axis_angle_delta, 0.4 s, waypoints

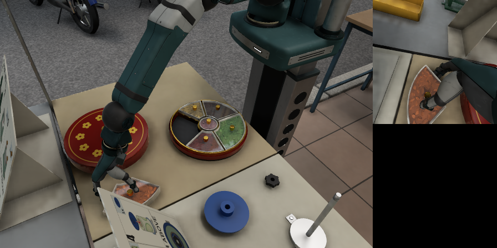R 687 270 37, -26 39 -88, 85 -33 -40, 74, tips 15 2 125, 24 91 126, 7 90 126. Base. Camera 700 705 701, -31 -64 -70, -90 44 1

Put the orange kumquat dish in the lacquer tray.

position: 0.0 0.0 -0.1; rotation: 0.99 0.04 0.15 0.1; gripper: 6.9; thumb: 0.0 0.1 0.0; index: 0.0 0.1 0.0; middle: 0.0 -0.6 0.0
